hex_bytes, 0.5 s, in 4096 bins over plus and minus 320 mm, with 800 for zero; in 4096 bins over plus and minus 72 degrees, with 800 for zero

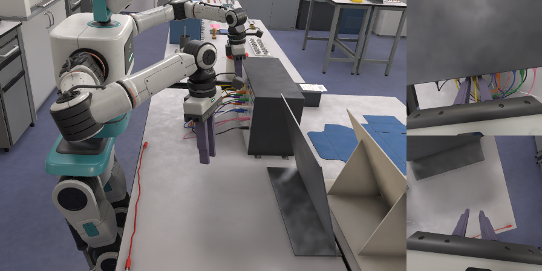R 40 521 838, 13 99 -6, -39 0 -92, 30. L 172 558 1445, 14 99 1, 4 0 -100, 21. Base. Camera 1593, 3 48 87, 100 -5 0

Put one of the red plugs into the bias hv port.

800800800800800800C4A6B689C6FC7E47948BCD66800800800
